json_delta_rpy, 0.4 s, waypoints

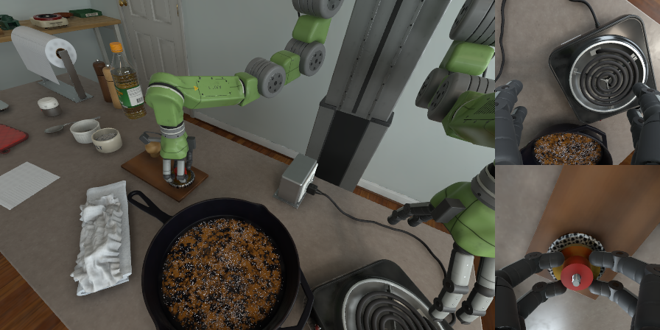R 538 -352 32, 0 0 -100, -86 -51 0, 25, tips 19 -21 130, 18 20 130, -18 20 130, -18 -21 131. L 569 214 190, 0 0 -100, 89 46 0, 126, tips 18 74 147, 18 -74 147, -18 -74 147, -18 74 147. Base. Camera 871 50 523, -66 -36 -67, -52 85 6

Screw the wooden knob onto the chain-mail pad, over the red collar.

{"right": {"position": {"x": -1.5, "y": -3.2, "z": 24.8}, "grip": 0.35, "thumb": {"thumb_x": 0.0, "thumb_y": -9.0, "thumb_z": 0.0}, "index": {"index_x": 0.0, "index_y": 10.0, "index_z": 0.0}, "middle": {"middle_x": 0.0, "middle_y": 10.0, "middle_z": 0.0}, "ring": {"ring_x": 0.0, "ring_y": -9.0, "ring_z": 0.0}}, "left": {"position": {"x": 0.0, "y": -0.1, "z": 0.0}}, "base": {"forward": 0.1, "left": 0.0, "turn_left": 0.0}}
